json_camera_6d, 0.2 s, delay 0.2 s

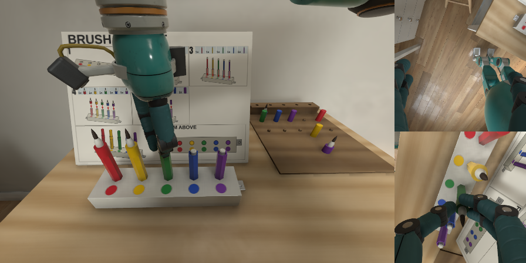R -57 20 230, 0 80 60, -46 -53 71, 7, tips 0 -14 145, 12 6 145, -12 15 146. L -410 -85 -120, 0 80 60, 91 -25 33, 126, tips 0 75 145, 12 -74 147, -12 -74 147. Base. Head -24 37. Camera 278, 0 -80 -60
{"right": {"position": [-0.057, 0.020, 0.230], "rotation": [-0.888, 0.277, -0.368, -0.460, -0.530, 0.712], "gripper": 0.007, "thumb": [0.000, -0.014, 0.145], "index": [0.012, 0.006, 0.145], "middle": [-0.012, 0.015, 0.146]}, "left": {"position": [-0.410, -0.085, -0.120], "rotation": [-0.412, -0.545, 0.730, 0.911, -0.251, 0.327], "gripper": 0.126, "thumb": [0.000, 0.075, 0.145], "index": [0.012, -0.074, 0.147], "middle": [-0.012, -0.074, 0.147]}, "base": [0.000, 0.000, 0.000], "head": [-0.420, 0.640]}

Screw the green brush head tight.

{"right": {"position": [-0.056, 0.019, 0.231], "rotation": [-0.889, 0.277, -0.366, -0.459, -0.530, 0.713], "gripper": 0.020, "thumb": [0.000, -0.020, 0.145], "index": [0.012, 0.016, 0.145], "middle": [-0.012, 0.021, 0.147]}, "left": {"position": [-0.410, -0.086, -0.120], "rotation": [-0.412, -0.545, 0.730, 0.911, -0.250, 0.327], "gripper": 0.126, "thumb": [0.000, 0.075, 0.145], "index": [0.012, -0.074, 0.147], "middle": [-0.012, -0.074, 0.147]}, "base": [0.000, 0.000, 0.000], "head": [-0.419, 0.639]}
